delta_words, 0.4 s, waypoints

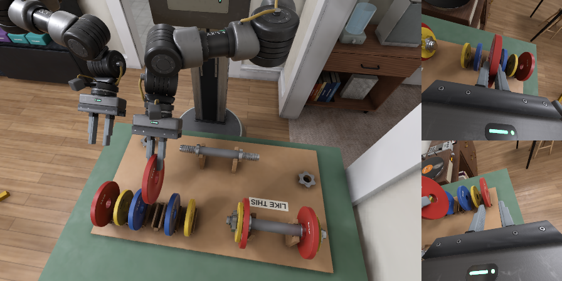R -310 493 332, -12 58 -81, -99 0 15, 30. L -143 484 252, -11 66 -74, -99 0 15, 13. Camera 1500, -1 83 56, 100 1 0

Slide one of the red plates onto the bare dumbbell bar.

R up 2 away 2 tipaway 0 L right 73 up 40 away 31 tipnear 1 close 13
